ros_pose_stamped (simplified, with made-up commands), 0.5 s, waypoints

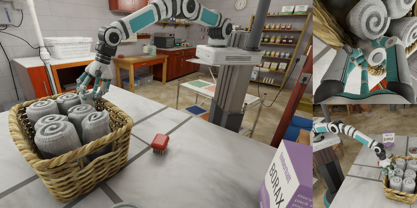R 758 445 205, 35 16 -92, 69 -71 14, 37, tips 0 -15 144, 40 -15 145, 27 39 146, -11 13 144, -8 -2 140. Camera 537 1072 467, -7 -90 -43, -100 7 2
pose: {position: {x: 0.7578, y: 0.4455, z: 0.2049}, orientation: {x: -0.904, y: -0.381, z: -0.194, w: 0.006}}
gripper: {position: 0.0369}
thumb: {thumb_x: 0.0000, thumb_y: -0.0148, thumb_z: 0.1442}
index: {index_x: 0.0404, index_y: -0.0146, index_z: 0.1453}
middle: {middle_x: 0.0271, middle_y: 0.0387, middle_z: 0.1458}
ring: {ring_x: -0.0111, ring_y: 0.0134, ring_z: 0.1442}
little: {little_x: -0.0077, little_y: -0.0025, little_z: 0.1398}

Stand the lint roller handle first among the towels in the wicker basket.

pose: {position: {x: 0.7580, y: 0.4456, z: 0.2053}, orientation: {x: -0.904, y: -0.381, z: -0.194, w: 0.006}}
gripper: {position: 0.0389}
thumb: {thumb_x: 0.0000, thumb_y: -0.0155, thumb_z: 0.1441}
index: {index_x: 0.0414, index_y: -0.0146, index_z: 0.1453}
middle: {middle_x: 0.0278, middle_y: 0.0390, middle_z: 0.1459}
ring: {ring_x: -0.0113, ring_y: 0.0143, ring_z: 0.1442}
little: {little_x: -0.0088, little_y: -0.0025, little_z: 0.1399}
